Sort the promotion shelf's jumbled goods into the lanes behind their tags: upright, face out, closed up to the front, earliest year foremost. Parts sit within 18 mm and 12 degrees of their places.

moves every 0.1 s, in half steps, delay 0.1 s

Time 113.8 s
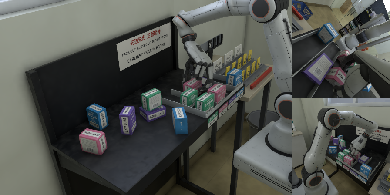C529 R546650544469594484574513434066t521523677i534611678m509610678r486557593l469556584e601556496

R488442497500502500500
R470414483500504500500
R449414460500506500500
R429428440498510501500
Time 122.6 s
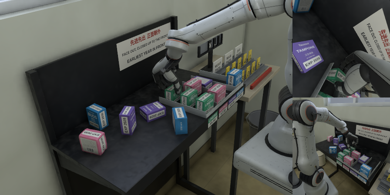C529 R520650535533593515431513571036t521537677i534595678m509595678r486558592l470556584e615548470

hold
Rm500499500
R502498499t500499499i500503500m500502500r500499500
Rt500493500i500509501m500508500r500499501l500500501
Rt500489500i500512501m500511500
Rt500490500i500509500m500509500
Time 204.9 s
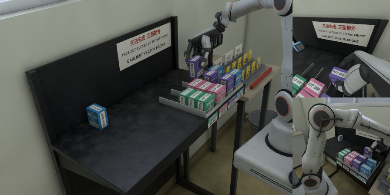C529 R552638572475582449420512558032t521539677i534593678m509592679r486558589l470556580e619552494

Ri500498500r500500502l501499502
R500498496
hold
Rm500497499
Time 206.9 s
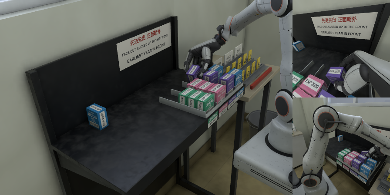C529 R550645570471580447419508558032t523538677i534592678m509591678r486558592l470555583e619552495

Rt499503499
R499496498
hold
hold
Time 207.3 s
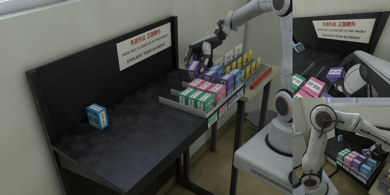C529 R550642570471580447419508558032t522538677i534592678m509591678r486558592l470555583e619552495

hold
R498490505489502509500
R495484513481506520500
R495490522475510527500
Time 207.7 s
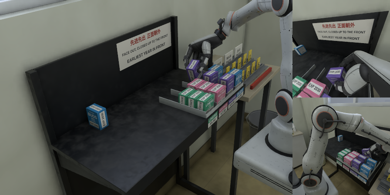C529 R549640571465574442419507559032t522538677i534592678m509591678r486558592l470555583e619553499

R492498521473510528500
R491506519473510528500
R491506515476508524500
R495502509483506516500
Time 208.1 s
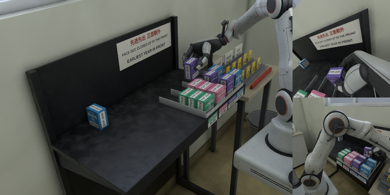C529 R546639575448553433422503563031t522538677i534592678m509591678r486558592l470555583e620559510

hold
hold
hold
hold
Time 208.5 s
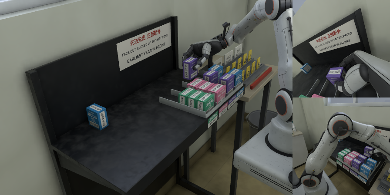C529 R546639576446550432423503564031t522539677i534592678m509591678r486558592l470555583e620559511

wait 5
R482486475500492500500
R461474454500482500500
R446478439500478500500
R440490435500476500500
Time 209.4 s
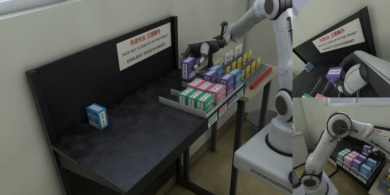C529 R540636569452550428418503557031t522539677i534592678m509591678r486558592l470555583e617558509

R438496432500474500500
R438498432500474500500
R440498431498474501500
R440498431498474501500
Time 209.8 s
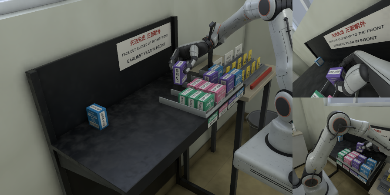C529 R528636554466550420409504541031t522539677i534592678m509591678r486558592l470555583e610559508

R438498432500474500500
R438498432501476502500
R438498432499476503500
R440498431498476501500
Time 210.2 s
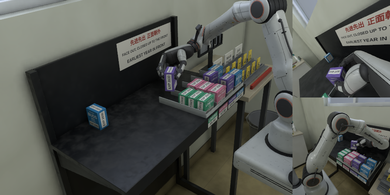C529 R515636539483550415403504522031t522539677i534592678m509591678r486558592l470555583e602561508

R440500431498476501500
R440502431498476501500
R440508431500476500500
R443518434500478500500
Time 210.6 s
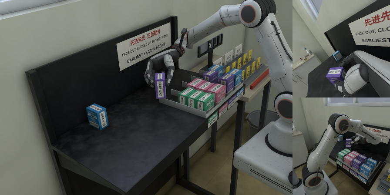C529 R503637524500549413400504503031t522539677i534592678m509591678r486558592l470555583e592564508

R456536447498484501500
R471550465498488501500
R486536484
hold
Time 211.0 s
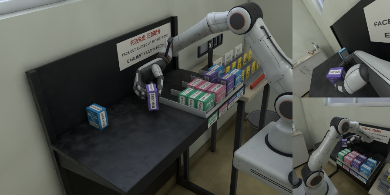C529 R495645514511549413401505490031t522539677i534592678m509591678r486558592l470555583e584570509

R504498500501502502500
hold
R503498501
R503500501
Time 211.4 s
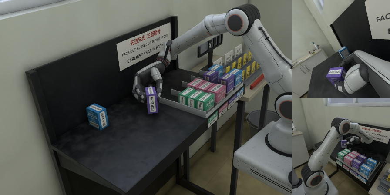C529 R494646514510549413401504490031t522539677i534592678m509591678r486558592l470555583e585570509

R508510503501504502500
R511518504502506504500
R510518502
R504514500
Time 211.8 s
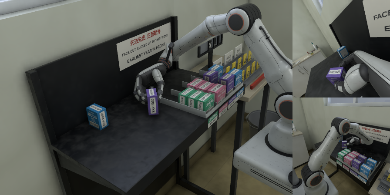C529 R495649514507550413400502493031t522539677i534592678m509591678r486558592l470555583e586569510

hold
hold
hold
hold
hold
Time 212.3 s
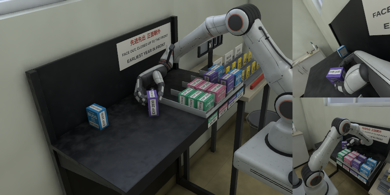C529 R496650514507550413400503493031t522539677i534592678m509591678r486558592l470555583e585570510

R504498500
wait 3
Rt500502500i500501500m500499500
Rt500497500i500506500m500506500r500500501l500500501
Rt500491500i500511500m500512500
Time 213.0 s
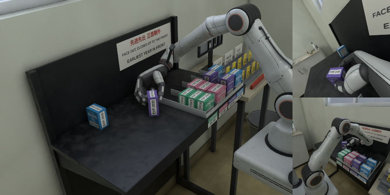C529 R496650514507550413400503493034t522538677i534594678m509592679r486558592l470555584e585569510

Rt500489500i500512500m500513500r499500502
hold
hold
hold
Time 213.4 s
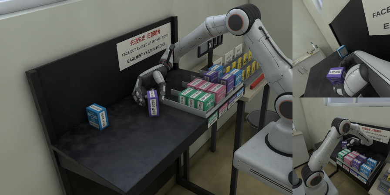C529 R496650514507550413400503493057t522527677i534606678m509605679r485557594l469555584e585570510

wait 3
R504474500
R509432500504498500500
R509402496521498502500
R505398491544496500500
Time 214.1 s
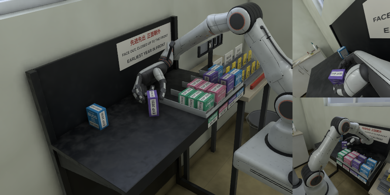C529 R497641515508552415400503493057t522527677i534606678m509605679r485557594l469555584e590564505

R500422485563492498500
R499458483571492496500
R500488480573492497500
R500498480576492498500
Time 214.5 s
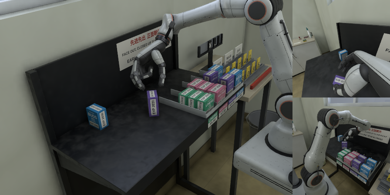C529 R497630513512584447401509490057t522527677i534606678m509605679r485557594l469555584e600553487

R502500479572494500500
R502500481566496501500
R502500486548496500500
R501498493522498501500
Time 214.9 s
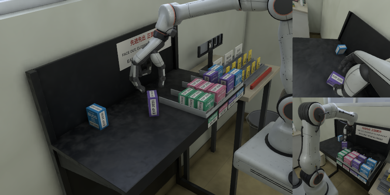C529 R497632512515599495401514492057t522527677i534606678m509605679r485557594l469555584e611549474

hold
hold
hold
R502500499500500500500
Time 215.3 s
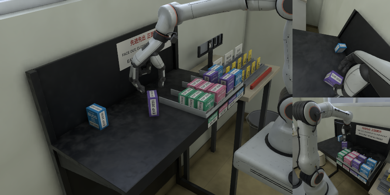C529 R497632512514599501401514493057t522527677i534606678m509605679r485557594l469555584e611549474

R502506499t500499500i500501500m500502500
R504534498t500494500i500506500m500506500
R504560498502502499500
R504562500
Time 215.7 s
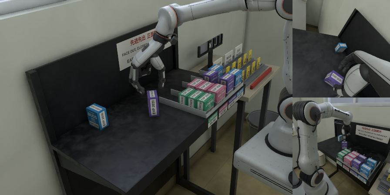C529 R497637512515599501401515493064t522524677i534610678m509609679r485557594l469555584e610549474

R503546501500500500500
R503522501
hold
hold
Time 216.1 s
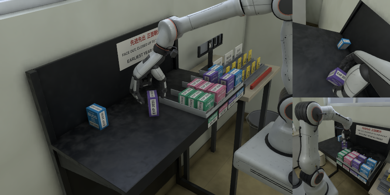C529 R497645512515599501401515493068t522522677i534612678m509611679r485557594l469555584e609549475

hold
hold
Rt500508500i500494500m500493500
Rt500514500i500488500m500488500
Rt500514500i500487500m500487500
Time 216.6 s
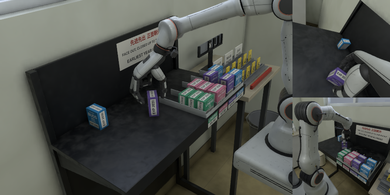C529 R497645512515599501401515493060t522526677i534608678m509607679r485557594l469555584e609549475

Rt500501499i500496499m500498499
Rt500504499i499497499m500497499r500500498l501500499
Rt500501500i500497500m500496500r501500500l501500500
Rt500503500m500495500
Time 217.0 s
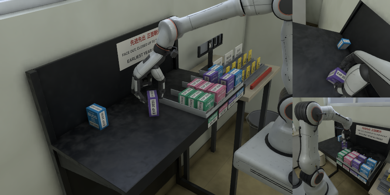C529 R497645512515599501401515493042t522535676i534599678m509598678r486557593l470555584e609549475

Rt500503500i500496500r500500501
Ri500499500r499500499
Rt500508498i499498499m500496498r500500496l500501497
Rt500511498i499496499m500494498l501500496
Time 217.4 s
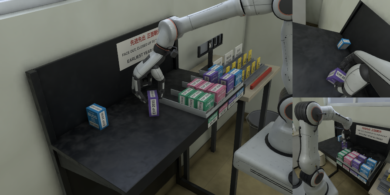C529 R497645512515599501401515493038t522536677i534596678m509596678r486557592l470556583e609549475

Rm500494498r500500496l501501496
R504478505500502500500r500500496l501501496
R509442516500504500500i500496499r500500496
R522424543501512502500t500507498r500501496l500501497
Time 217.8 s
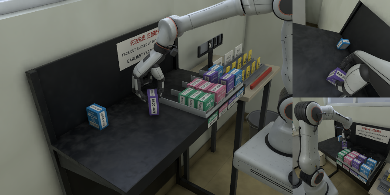C529 R497640513515599501401515495033t522540676i533595678m509594678r486557587l470557578e611549474

R538434577500524500500m500495498r499501496l500501497
R551456607500532500500m500495499r499501496l500501497
R557480619500534500500r500501496l500501497
R566496620499536498500r500501497l500501497
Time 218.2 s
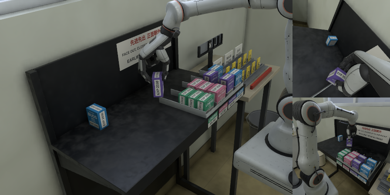C529 R506630533514599498402514515031t522541675i534595678m509594678r486558582l469558574e614548475

R577500612499538498500r500502498
R592500596502536499500r499502498
R608500583504536498500
R616500570502536499500r499501499
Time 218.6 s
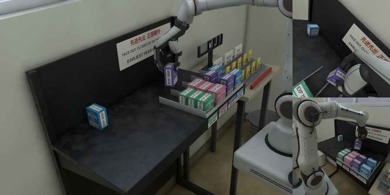C529 R525630554513599493410514541031t521542675i534595678m509594678r486560580l469559572e618548475

R620500562502536499500
R614508553501532497500
R601520544503528497500
R571524531503520497500
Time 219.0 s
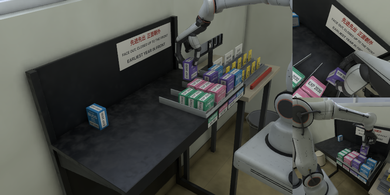C529 R548632566510599490423514562031t521542675i534595678m509594678r485561579l469559572e624547469

R534514513
Rt501506499
hold
Rm500495498
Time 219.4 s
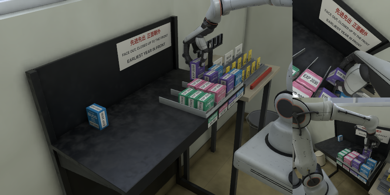C529 R552634568510599490425514565031t521542675i534595678m509594678r485561579l469559572e624547468

Ri499496499
hold
R500500500
hold
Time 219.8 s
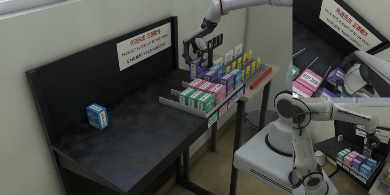C529 R552634568511599491425514565031t522541675i533594677m509593678r485561579l469559572e624547469

hold
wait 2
R494528501503500503500
R487554501506502504500
R491556500
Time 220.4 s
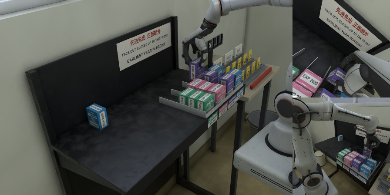C529 R551638568510599492425513565031t522541675i533594677m509593678r485561579l469559572e624547469

R497538499503500503500
R500520500
hold
hold
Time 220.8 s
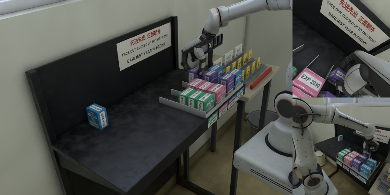C529 R550645569509599494425511566031t522542675i533594677m509593678r485561579l469559572e623547470

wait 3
Rr500501500
Rt500501500i499500500m500500499r500499502l501499502
Rt500492501i500506501m500507500r500498505l501497508
Rt500487501i501510500m500511500r500497511l501498507
Rt500487501i501509500m500510501r500498506l501498509
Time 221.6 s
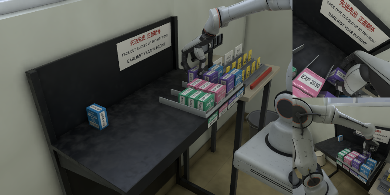C529 R550645569509599494425511566039t522537676i533598678m509597677r486559584l469557577e623547470

Rr500500503
Rr500500503
Rl500500502
R501492497r500500503
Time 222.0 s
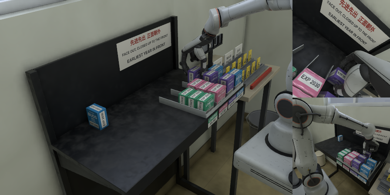C529 R550645569509599494425510566056t521527677i534605678m509605678r486557591l470555584e623547470

R498456495500502500500r500500502
R490418487498506501500l501500500
R463408471494518505500
R435426453491528509500
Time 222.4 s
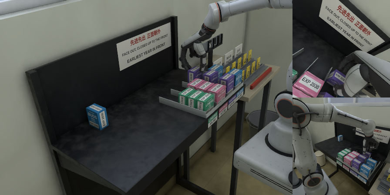C529 R548634567507599493428510568057t521527677i534605678m509605678r486557593l470555585e625547466

R414460441490536511500
R402488435489540514500
R401504433487540515500
R403506432490540516500
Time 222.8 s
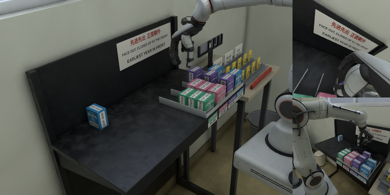C529 R528627553496599485448511585057t521527677i534605678m509605678r486557593l470555585e625547466

R406508433492540517500
R405508431493540519500
R402506430494540520500
R404506429494542520500
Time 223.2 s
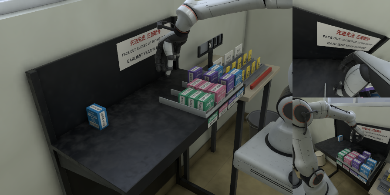C529 R507629539480596483475511596057t521527677i534605678m509605678r486557593l470555585e621547469

R401508428494542520500
R398508426497542521500
R397510424498544521500
R397510424500544520500
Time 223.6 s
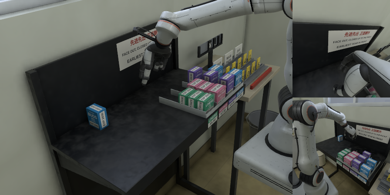C529 R481630521460591493509512599057t521527677i534605678m509605678r486557593l470555585e607549471

R396510422503542521500
R396508422503542521500
R402508426504540518500
R408508432506538517500
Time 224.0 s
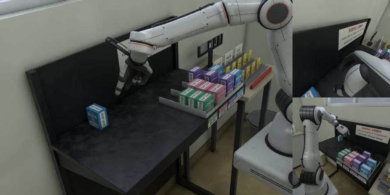C529 R461632507450586509535511593057t521527677i534605678m509605678r486557593l470555585e584557467

R414508438507534515500
R423508447506530513500
R442506459503522512500
R471502480502510508500
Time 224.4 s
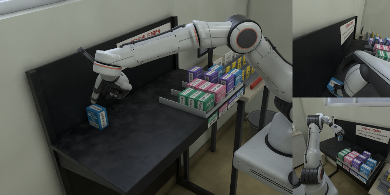C529 R443633495447580527557511582057t521527677i534605678m509605678r486557593l470555585e562574459

R495496498
hold
hold
R503498501500500500500
